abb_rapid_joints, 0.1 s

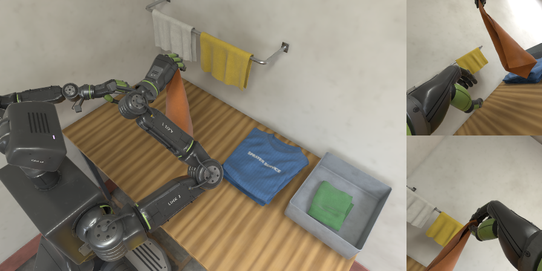R joints 89 13 -42 117 17 -96 47, 500 -13 1378, 80 18 -57, 56 12 82, 0, tips 17 44 122, 21 60 125, 4 58 125, -12 54 121, -27 55 109. L joints 128 95 -132 124 143 -9 -58, 462 265 1104, 56 -45 -69, -55 42 -72, 39, tips 15 -20 124, 21 -74 125, 4 -74 125, -12 -74 122, -28 -76 109. Torso joints 435. Base. Camera 4 -577 1924, 48 43 -76, 66 -75 0
T_ROB_R: MoveAbsJ [88.8,13.1,-41.7,116.7,16.6,-96.3,47.3], vmax, fine, tool0;
T_ROB_R: g_MoveTo 0.0;
T_ROB_R: Set_thumb [17.0,44.2,121.8];
T_ROB_R: Set_index [21.5,59.9,125.4];
T_ROB_R: Set_middle [4.2,58.2,124.5];
T_ROB_R: Set_ring [-12.3,54.1,121.4];
T_ROB_R: Set_little [-27.2,55.5,109.4];
T_ROB_L: MoveAbsJ [128.2,94.8,-132.2,123.8,142.8,-9.4,-57.8], vmax, fine, tool0;
T_ROB_L: g_MoveTo 39.5;
T_ROB_L: Set_thumb [15.3,-19.6,124.0];
T_ROB_L: Set_index [21.0,-74.1,125.2];
T_ROB_L: Set_middle [3.9,-74.0,125.1];
T_ROB_L: Set_ring [-12.2,-74.2,121.9];
T_ROB_L: Set_little [-27.6,-76.4,109.4];
Set_torso [435.0];
Set_base [0.0,0.0,0.0];

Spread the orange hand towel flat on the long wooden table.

T_ROB_R: Set_thumb [17.6,55.8,116.9];
T_ROB_R: Set_index [20.4,49.3,121.7];
T_ROB_R: Set_middle [4.4,54.2,122.6];
T_ROB_R: Set_ring [-12.3,54.1,121.5];
T_ROB_R: Set_little [-27.0,55.5,109.4];
T_ROB_L: g_MoveTo 39.7;
T_ROB_L: Set_thumb [15.4,-19.3,124.0];
T_ROB_L: Set_middle [4.0,-73.5,125.0];
T_ROB_L: Set_ring [-12.2,-73.3,121.9];
T_ROB_L: Set_little [-27.6,-76.3,109.4];
Set_base [-0.1,-0.1,0.0];
